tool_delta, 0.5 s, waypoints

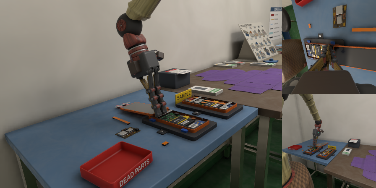R 36 245 649, 26 92 -28, -63 38 68, 0. Base. Camera 1088, -2 28 96, 100 8 0

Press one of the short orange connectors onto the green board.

R500501510500500500501 B500500500
